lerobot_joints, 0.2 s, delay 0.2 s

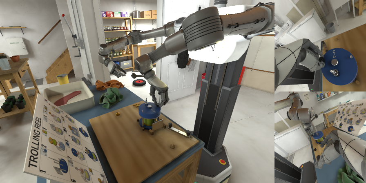R joints 54 66 -61 79 147 -80 -30, 537 -292 212, -71 41 -57, 50 87 0, 21, tips 15 24 122, 17 77 124, 7 47 80, -11 43 71. L joints 86 24 -96 105 103 -99 -147, 490 51 131, 0 0 -100, 45 -89 0, 15, tips 16 -36 134, 26 -67 136, 6 -67 135, -11 -46 60. Torso joints 802. Base. Camera 852 558 498, -39 -82 -43, -89 44 -4
{"right_j1.pos": 54.5, "right_j2.pos": 66.0, "right_j3.pos": -60.8, "right_j4.pos": 78.8, "right_j5.pos": 147.3, "right_j6.pos": -80.4, "right_j7.pos": -30.0, "right_grip.pos": 21, "right_thumb_x.pos": 15.4, "right_thumb_y.pos": 24.5, "right_thumb_z.pos": 122.0, "right_index_x.pos": 16.9, "right_index_y.pos": 77.1, "right_index_z.pos": 123.8, "right_middle_x.pos": 6.7, "right_middle_y.pos": 47.1, "right_middle_z.pos": 79.9, "right_ring_x.pos": -10.9, "right_ring_y.pos": 43.3, "right_ring_z.pos": 71.3, "left_j1.pos": 86.1, "left_j2.pos": 24.0, "left_j3.pos": -95.8, "left_j4.pos": 104.7, "left_j5.pos": 102.8, "left_j6.pos": -98.8, "left_j7.pos": -146.8, "left_grip.pos": 15, "left_thumb_x.pos": 16.1, "left_thumb_y.pos": -35.5, "left_thumb_z.pos": 134.0, "left_index_x.pos": 25.9, "left_index_y.pos": -67.5, "left_index_z.pos": 135.5, "left_middle_x.pos": 5.9, "left_middle_y.pos": -66.8, "left_middle_z.pos": 135.4, "left_ring_x.pos": -10.9, "left_ring_y.pos": -46.3, "left_ring_z.pos": 60.5, "t1.pos": 802.3, "forward.pos": 0.0, "left.pos": 0.0, "turn_left.pos": 0.0}

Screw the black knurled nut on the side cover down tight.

{"right_j1.pos": 54.5, "right_j2.pos": 65.9, "right_j3.pos": -60.8, "right_j4.pos": 78.7, "right_j5.pos": 147.2, "right_j6.pos": -80.5, "right_j7.pos": -30.0, "right_grip.pos": 21, "right_thumb_x.pos": 15.9, "right_thumb_y.pos": 24.3, "right_thumb_z.pos": 122.1, "right_index_x.pos": 17.0, "right_index_y.pos": 77.4, "right_index_z.pos": 123.8, "right_middle_x.pos": 6.7, "right_middle_y.pos": 47.1, "right_middle_z.pos": 80.0, "right_ring_x.pos": -10.9, "right_ring_y.pos": 43.9, "right_ring_z.pos": 71.2, "left_j1.pos": 86.6, "left_j2.pos": 23.8, "left_j3.pos": -97.0, "left_j4.pos": 107.3, "left_j5.pos": 99.0, "left_j6.pos": -99.5, "left_j7.pos": -151.3, "left_grip.pos": 1, "left_thumb_x.pos": 19.4, "left_thumb_y.pos": -65.7, "left_thumb_z.pos": 121.7, "left_index_x.pos": 23.5, "left_index_y.pos": -53.0, "left_index_z.pos": 130.5, "left_middle_x.pos": 6.1, "left_middle_y.pos": -51.6, "left_middle_z.pos": 128.5, "left_ring_x.pos": -10.9, "left_ring_y.pos": -46.3, "left_ring_z.pos": 60.4, "t1.pos": 802.3, "forward.pos": 0.0, "left.pos": 0.0, "turn_left.pos": 0.0}
